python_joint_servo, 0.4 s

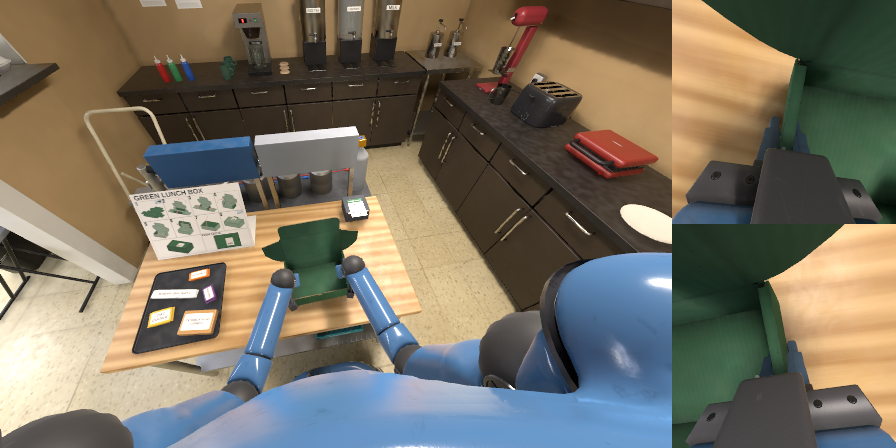R joints -13 0 87 -5 -66 13, 501 -132 20, 36 0 -93, 2 -100 0, 13. L joints -20 1 85 -11 -68 23, 497 110 20, 36 6 -93, 2 -100 -6, 16. Torso joints 798. Base. Camera 96 -12 897, 60 -12 -79, -19 -98 0
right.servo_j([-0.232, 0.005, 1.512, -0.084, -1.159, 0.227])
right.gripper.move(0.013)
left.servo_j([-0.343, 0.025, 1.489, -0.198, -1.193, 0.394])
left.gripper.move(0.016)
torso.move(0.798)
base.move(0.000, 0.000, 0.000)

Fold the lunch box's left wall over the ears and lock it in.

right.servo_j([-0.234, 0.002, 1.484, -0.085, -1.115, 0.237])
right.gripper.move(0.006)
left.servo_j([-0.325, 0.014, 1.469, -0.149, -1.131, 0.392])
left.gripper.move(0.011)
torso.move(0.796)
base.move(0.000, 0.000, -0.001)
